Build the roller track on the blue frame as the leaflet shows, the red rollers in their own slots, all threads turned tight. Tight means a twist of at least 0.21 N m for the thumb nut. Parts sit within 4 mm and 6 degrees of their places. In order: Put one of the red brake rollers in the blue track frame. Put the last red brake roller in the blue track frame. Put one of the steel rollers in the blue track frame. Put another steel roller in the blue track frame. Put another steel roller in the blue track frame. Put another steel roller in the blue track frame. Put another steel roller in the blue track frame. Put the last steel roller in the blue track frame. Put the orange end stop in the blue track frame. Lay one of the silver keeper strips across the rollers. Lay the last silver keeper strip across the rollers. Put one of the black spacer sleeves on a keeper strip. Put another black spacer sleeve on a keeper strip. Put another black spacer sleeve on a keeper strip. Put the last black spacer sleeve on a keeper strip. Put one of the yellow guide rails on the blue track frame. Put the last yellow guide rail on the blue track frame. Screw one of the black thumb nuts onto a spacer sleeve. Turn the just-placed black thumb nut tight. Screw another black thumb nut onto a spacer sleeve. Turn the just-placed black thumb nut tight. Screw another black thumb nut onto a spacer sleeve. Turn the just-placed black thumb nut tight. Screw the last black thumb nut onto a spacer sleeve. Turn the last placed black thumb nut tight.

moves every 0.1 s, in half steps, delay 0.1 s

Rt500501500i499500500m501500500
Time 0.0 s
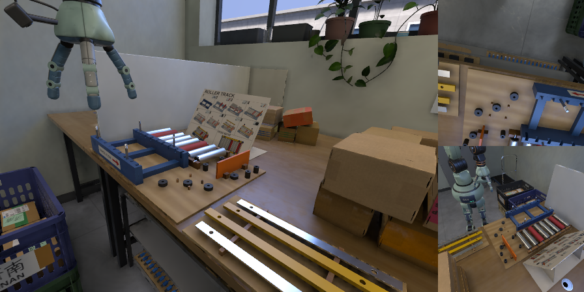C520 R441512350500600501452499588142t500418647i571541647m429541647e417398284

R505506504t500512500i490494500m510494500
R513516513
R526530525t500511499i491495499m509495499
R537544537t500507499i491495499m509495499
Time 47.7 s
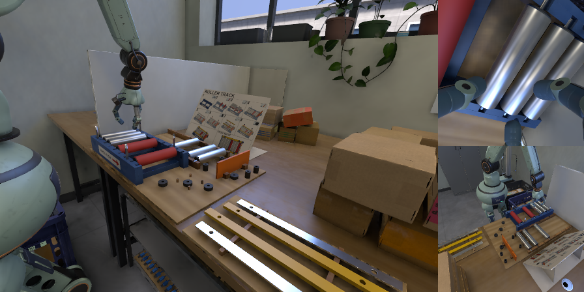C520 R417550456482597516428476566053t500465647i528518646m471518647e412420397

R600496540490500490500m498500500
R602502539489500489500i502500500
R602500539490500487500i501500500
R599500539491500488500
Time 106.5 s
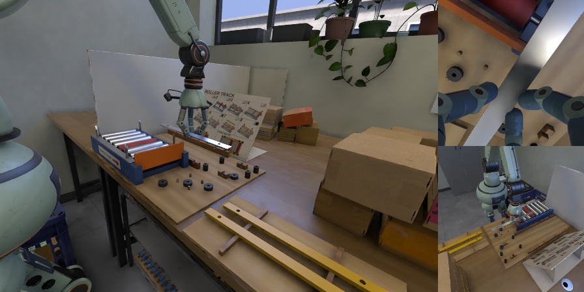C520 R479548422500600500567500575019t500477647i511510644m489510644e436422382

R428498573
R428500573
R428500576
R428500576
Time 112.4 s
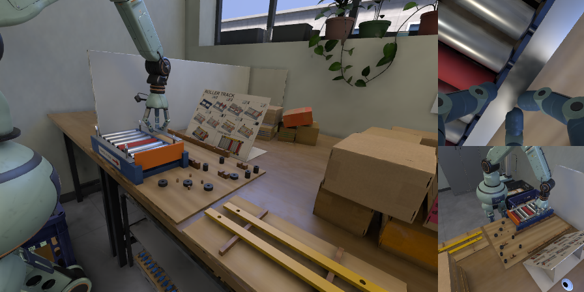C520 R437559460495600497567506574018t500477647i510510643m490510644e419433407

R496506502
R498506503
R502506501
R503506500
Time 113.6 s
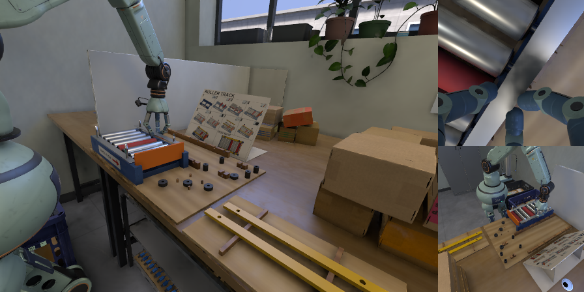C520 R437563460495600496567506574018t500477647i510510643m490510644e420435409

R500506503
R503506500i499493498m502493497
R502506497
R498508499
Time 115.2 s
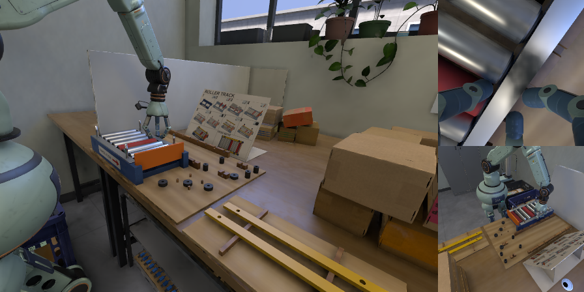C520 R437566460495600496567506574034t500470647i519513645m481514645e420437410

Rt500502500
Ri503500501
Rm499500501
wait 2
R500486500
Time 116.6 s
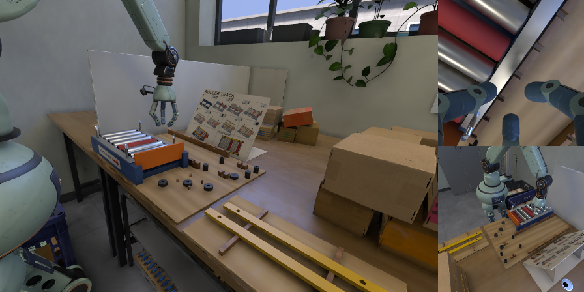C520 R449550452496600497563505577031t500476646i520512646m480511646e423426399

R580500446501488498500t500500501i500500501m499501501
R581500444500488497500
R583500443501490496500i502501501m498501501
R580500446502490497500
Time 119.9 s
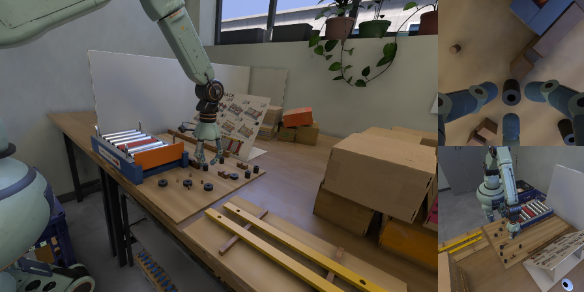C520 R493577421500600499554500584031t500477647i520512647m480512647e449448388

R500510500
Rt500506500i495497500m505497500
R500500500500502500500t500504500i495498500m505497500
Rt500503499i497499499m503498499
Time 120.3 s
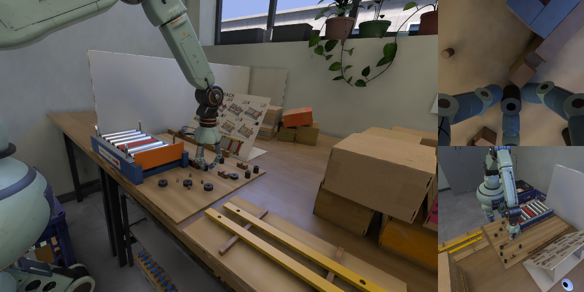C520 R494579421500600500554500584019t500483647i516509647m485509647e449449388

Rt500506498i493497497m507496497
Rt500508496i490494495m510494495
R500490500i491495495m509495495
R500476500
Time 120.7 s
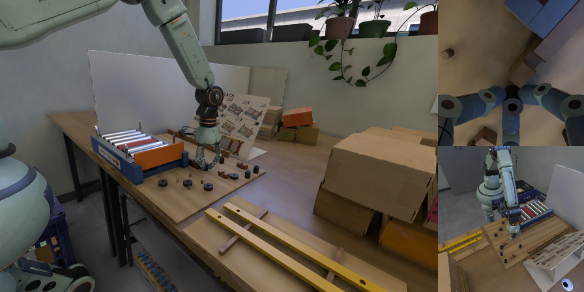C520 R494579421500600500554500584014t500486646i514508646m487507647e449449388

R500452500i492495496
R500430500i491495495
R496412502t500507497i490494495m510495495
R490404503
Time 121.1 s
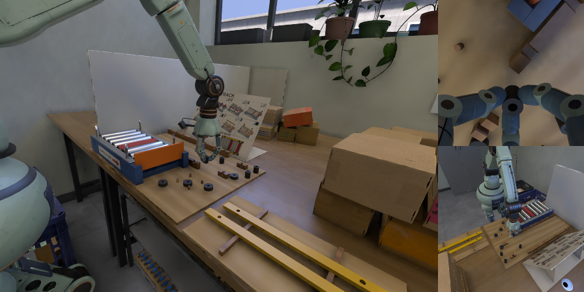C520 R493566421500600500554500584014t500486646i514508646m487507646e444440384

R471410508500498500500
R446424514500496500500
R424448519
R410472524499496502500
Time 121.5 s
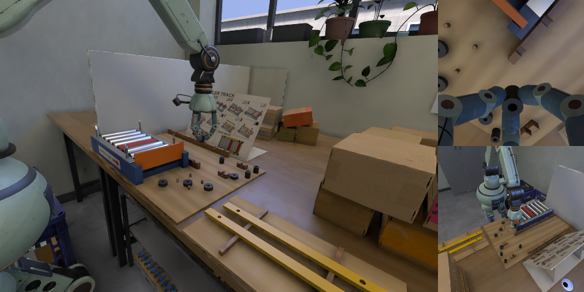C520 R485548423501600500553499585014t500486646i514508646m487507646e432428381

R403490526499494502500
R402498525
R402500525500496500500
R402500525500494500500
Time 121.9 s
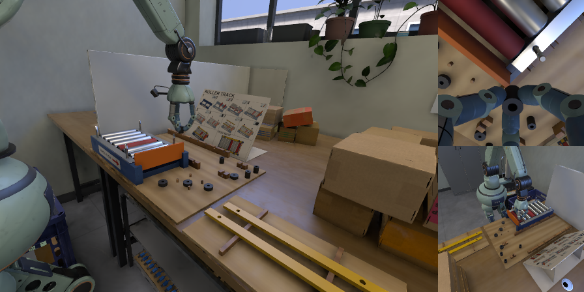C520 R466546428501600500551500586014t500486646i514508646m487507646e424424381

R400500524499494502500
R402500525500496503500
R402502525500496503500
R402500525502494501500
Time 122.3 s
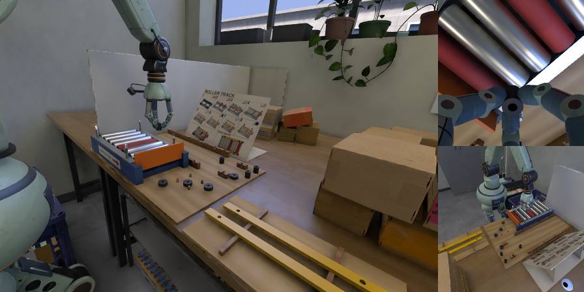C520 R442546434501600500547500588014t500486646i514508646m487507646e413420382

R402500525i490493494m511496494
R402500525499496502500
R402500525499494502500
R402502525
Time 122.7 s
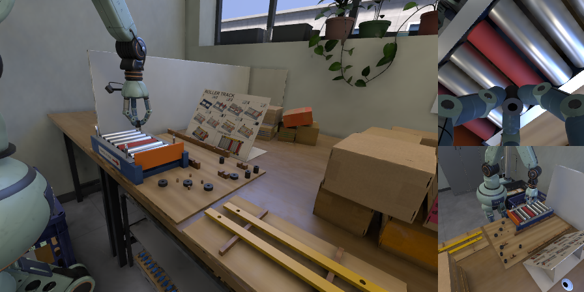C520 R423546439501600500544500590014t500486646i515507646m488507646e407419384

R402502525502496501500t500508496i489495494m509496495
R403500526502494501500
R408500524
R414500522499496502500
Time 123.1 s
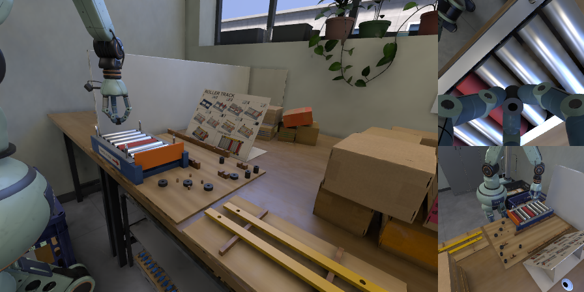C520 R399546445501600500540500591014t500486646i515508646m488508646e397419388

R434502517
R456504511500498503500
R477502507
hold
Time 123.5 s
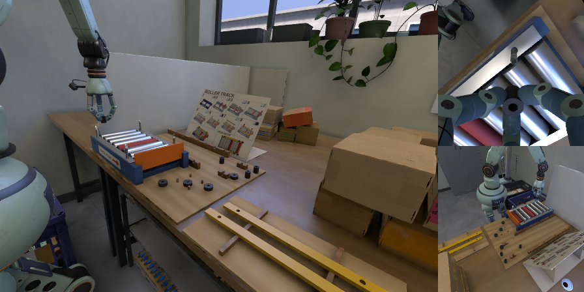C520 R386547449501600499539500592014t500486646i514508646m488508646e393420391

hold
hold
hold
R487504497
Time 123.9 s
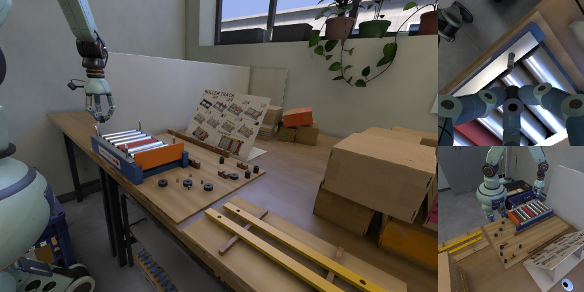C520 R386547449500600500539500592014t500486646i514508646m488508646e393420391

R475508493
R472514493
R477516494
R488516496
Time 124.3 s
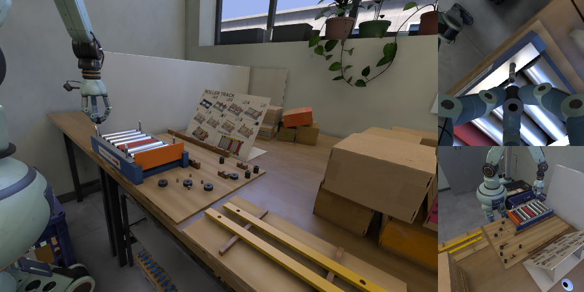C520 R381549448500600500539500592014t500486646i514508646m488508646e391421392

R496514499
R500512500
R500510500
R500506500
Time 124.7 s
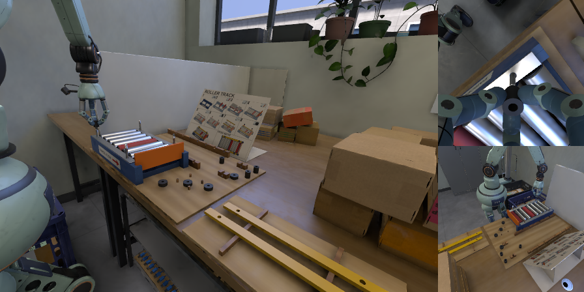C520 R380552447500600500539500592014t500486646i514508646m488508646e391422394

hold
hold
R500512500i489494495m509495496
R500524500
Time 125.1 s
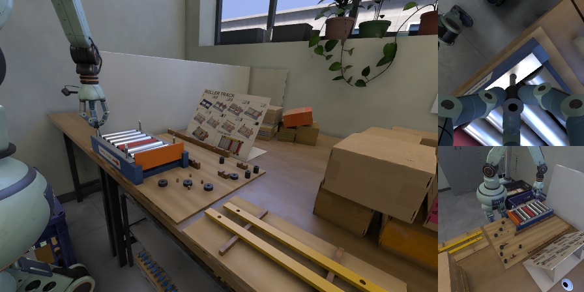C520 R380553447500600500539500592014t500486646i514508646m488508646e391423395

R500534500
R500538500
R500534500
R500526500t500505498i491496496m507496497
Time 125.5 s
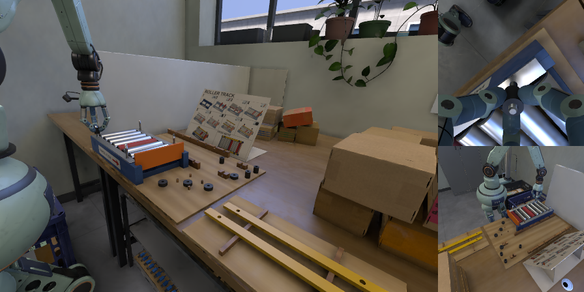C520 R380560447500600499539501592014t500486646i514508646m487508646e390427399

R500514500t500502499i497498499m503499499
Rt500499500i501500500m499501500
Rt500497500i503501500m497502500
Rt500495500i504502500m496502500
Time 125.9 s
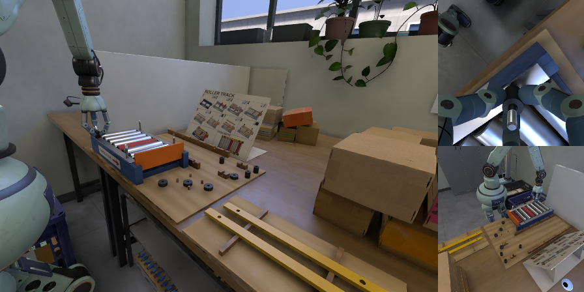C520 R380563448500600500539500592017t500485646i515509646m486508647e390428401

Rt500496500m497502500
Rt500497500i501501500
Rt500498500m498501500
Rt500498500
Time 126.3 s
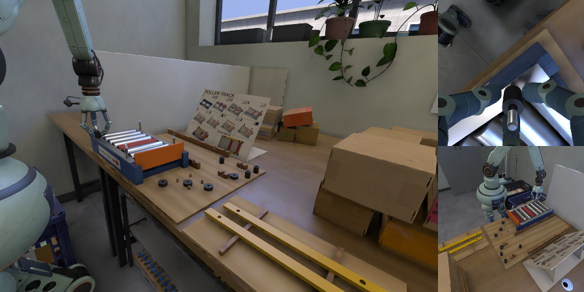C520 R380563447500600500539500592026t500479646i518510646m482511646e390428401

hold
Ri501500500
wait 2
R500482500
R503462500
R510444497
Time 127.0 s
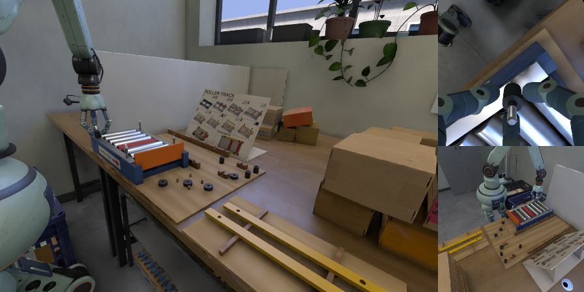C520 R380559448500600500539500592027t500479646i519510646m482511646e390426398

R522436494500498500500t500498500i501501500m498501500
R555456487
R589484481500498500500i501501500
R604498477498496499500
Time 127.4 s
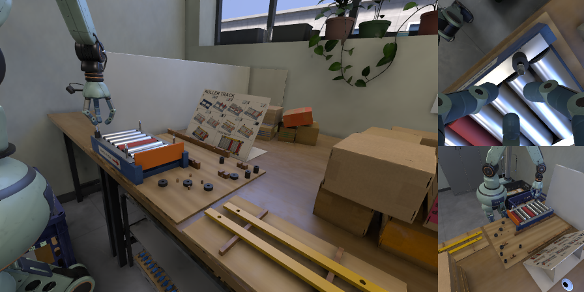C520 R391550445500600500537500593030t500477646i520511646m480512646e396420390

R605500476498496499500
R605500476500496500500
R605500476
R605500476500496497500
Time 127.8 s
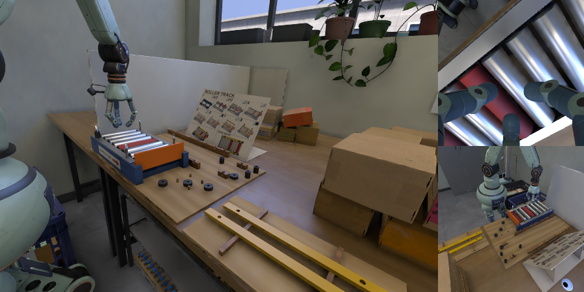C520 R414549439499600500535500594030t500477646i520511646m480512647e405419386

R607500477
R604500477498496499500
R604500477
R605500476500496500500
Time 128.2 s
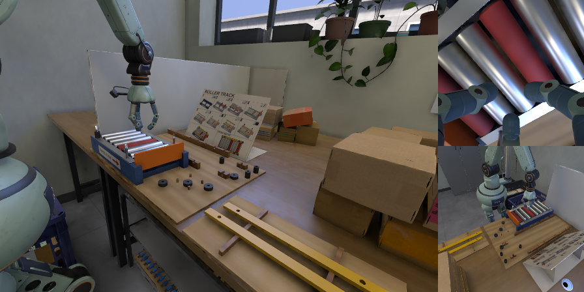C520 R437549434500600500532500595030t500477646i520511646m480512647e414420384

R607500477
R605500476500496497500
R604500477
R605500476500496497500
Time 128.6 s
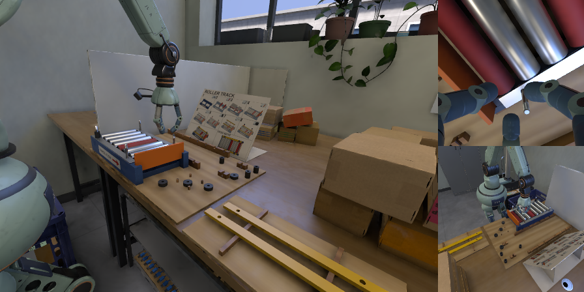C520 R461549428500600500530500595030t500477646i520511646m480512647e423424382

R604500477
R604500477500498500500
R604500477500496500500
R605500476
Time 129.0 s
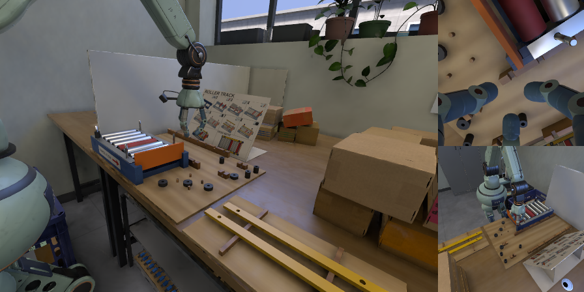C520 R481549424499600500527500596030t500477646i520511646m480512647e431428381

R604502474500498497500
R605502476500496497500
R604500477
R604500477500496500500
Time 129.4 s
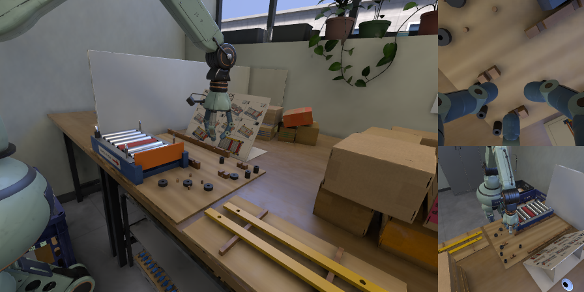C520 R507549418500600500525500597030t500477646i520511646m480512647e446438380

R602504476
R596520478500498497500
R583540481500498497500
R557562486
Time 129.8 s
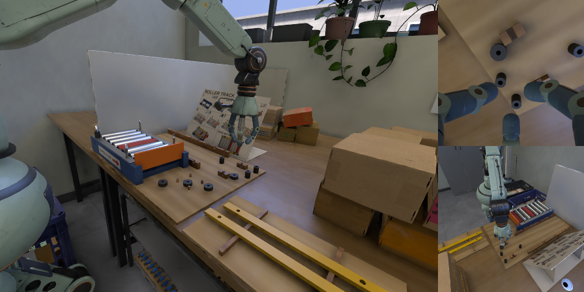C520 R527553413500600500522501597030t500477646i520511646m480512647e458452378

R529574495501498498500
R511562499
R503542500
R500522500
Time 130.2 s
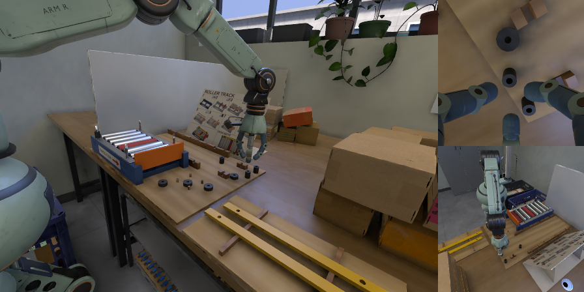C520 R532566412500600500522500598030t500477646i520511646m480512647e463462379

hold
hold
hold
R500514500
R501528498
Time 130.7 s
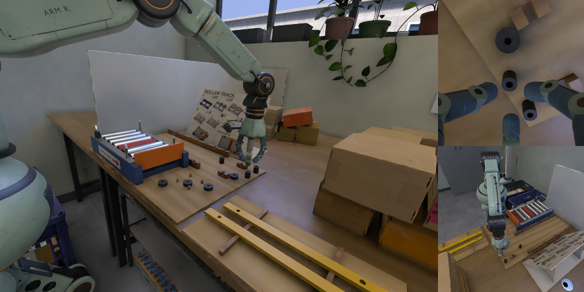C520 R531567412500600500522500598030t500477646i520511646m480512647e463463379

R501538498
R501542498
R501538498
R500530500t500504500i496498500m504497500
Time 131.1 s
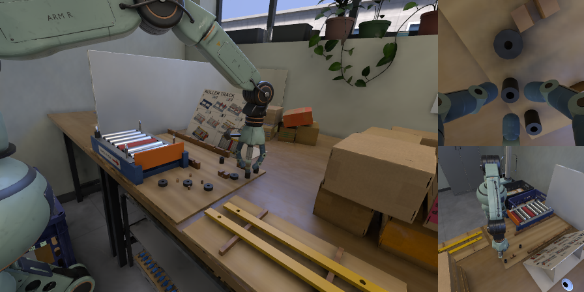C520 R532576411500600500522500598030t500477646i520511646m480512647e465468380

R500516500
R500506500500502500500t500504500i496498500m504498500
Rt500504500i496498500m504498500
Rt500504500i496498500m504498500
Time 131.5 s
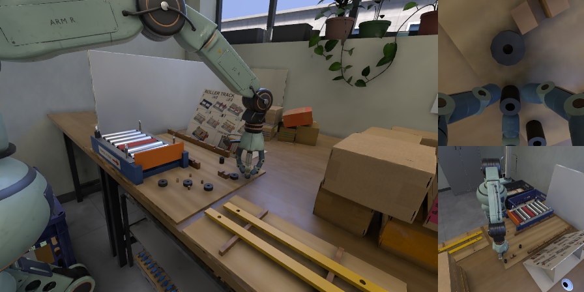C520 R532579411500600500522500597022t500481646i516509647m484509647e465470380

Rt500501500i499500500m501499500
Rt500503499i495497498m505497498
R500496500t500506497i491495495m509495495
R500482500t500508496i489494494m511494494
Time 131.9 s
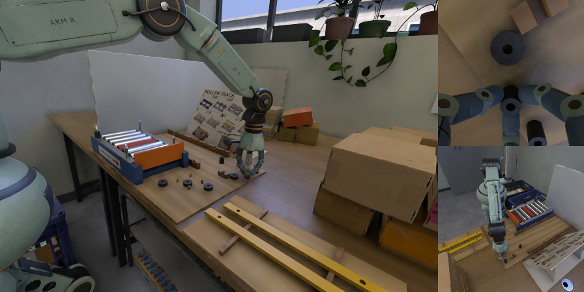C520 R532579411500600500522500597016t500484646i514508646m486508646e465469380

R500464500
R500436500
R497414500i491495496
R488400499
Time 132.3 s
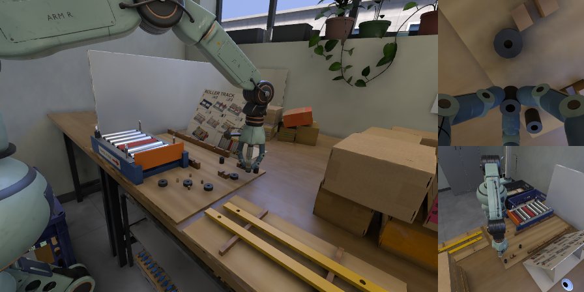C520 R532568411500600500522500597014t500485646i513507646m487508646e463461379

R476400499
R447418497
R421440494
R405466492
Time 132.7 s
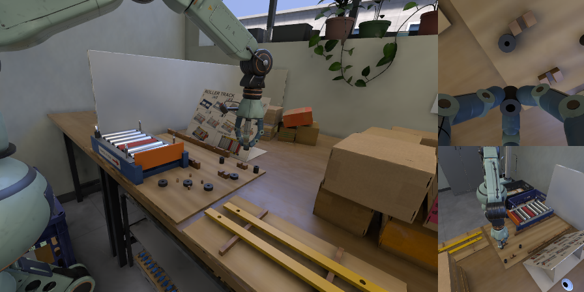C520 R523549411501600500522500597014t500485646i513507646m487508646e452443376

R395486492
R392498492
R389500492
R392500492
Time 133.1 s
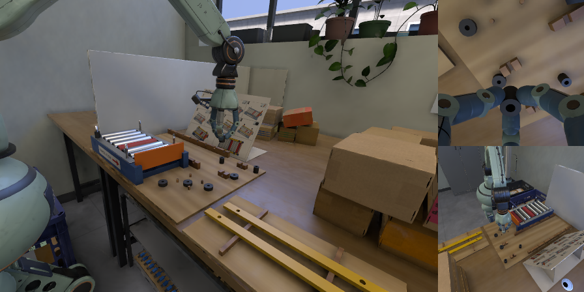C520 R501546409501600500523500597014t500485645i513507646m487508646e439429374

R391500491
R391500491499498502500
R392500492
R392500492
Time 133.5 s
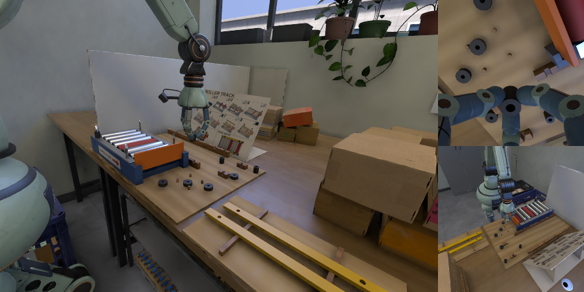C520 R480546407501600500522500598014t500485645i513507646m487508646e429422373

R392500492
R393500490
R395500492i490496495m509494495
R399500492
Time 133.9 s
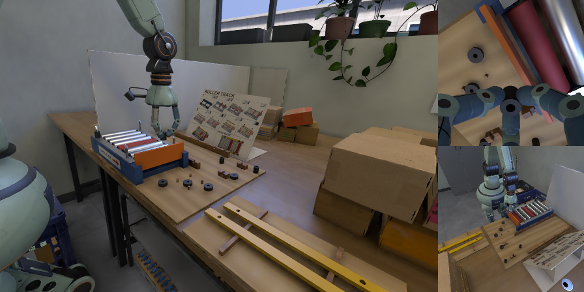C520 R453546406501600500522500598014t500485645i513507646m487508646e414413368

R411500494
R435500495
R460502496
R481504498
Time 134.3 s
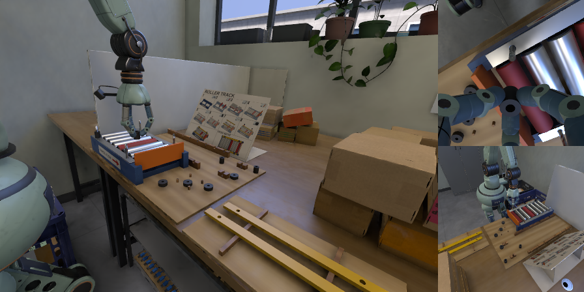C520 R437546404501600500522500598014t500485646i512508646m486507646e409411366

R494502501
hold
hold
R489504494
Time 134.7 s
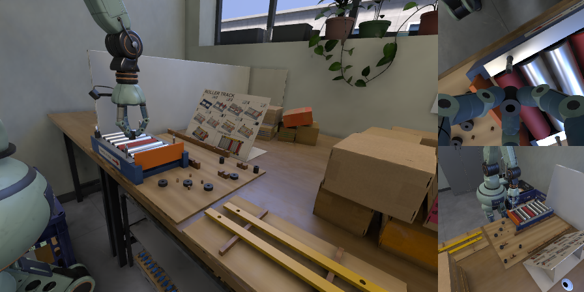C520 R434547404500600500522500598014t500485646i512508646m486507646e408411366

R479508491
R478512493
R482516494
R492516497
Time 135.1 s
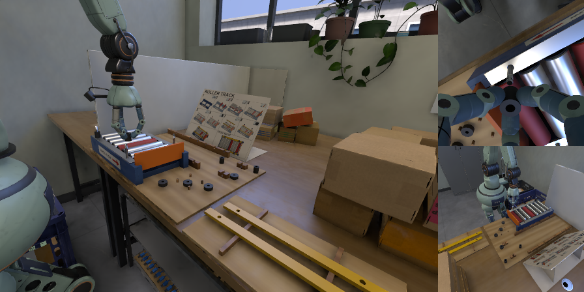C520 R430549403500600500522500598014t500485646i512508646m486507646e408411366

R498514499
R500512500
R500510500
R500506500
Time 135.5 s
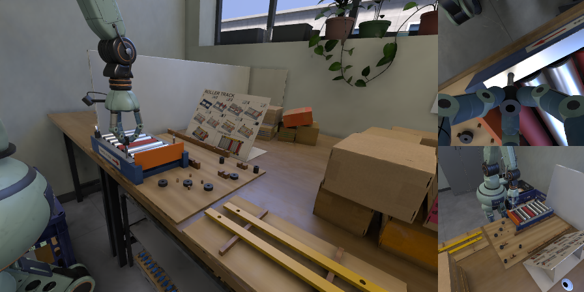C520 R430551403500600500522500598014t500485646i512508646m486507646e409412368

hold
hold
R500512500
R500524500
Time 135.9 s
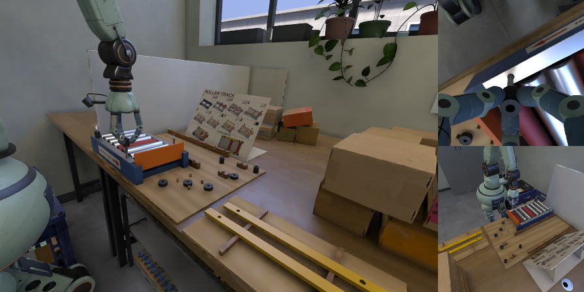C520 R430552403500600500522500598014t500485646i512508646m486507646e410413370

R502534501
R500538500
R500534500
R502526501t500505498i493496497m508496496
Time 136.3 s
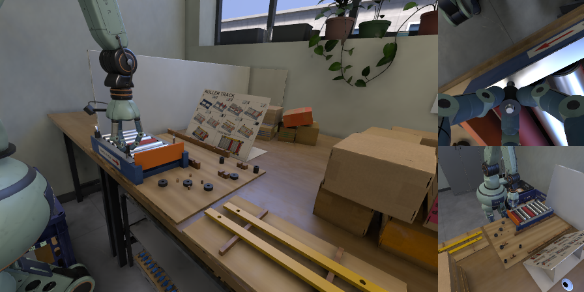C520 R430560402500600500522500598014t500484646i512507646m486507646e414417376

R502514501t500502499i498499499m503499499
Rt500499500i501501500m499501500
Rt500497500i502502500m497502500
Rt500497500i502502500m497502500
